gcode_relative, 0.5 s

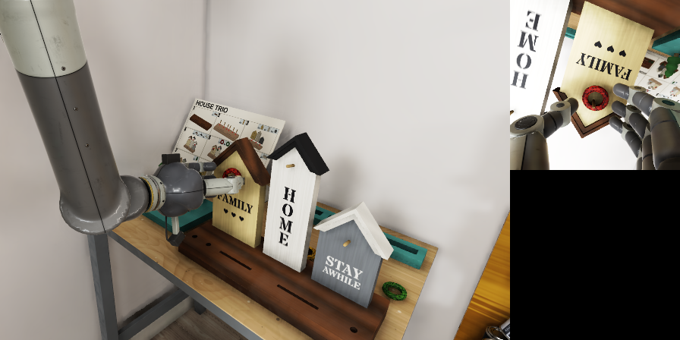R 689 210 204, 95 26 -19, -30 92 -26, 53, tips 0 -39 176, 30 36 178, 0 37 178, -30 37 178. Base. Camera 340 -315 492, 60 71 -38, 78 -62 8

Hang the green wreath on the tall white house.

G91 G1 X-17.7 Y-9.8 Z5.0 A-1.6 B4.3 C0.0 S53.1
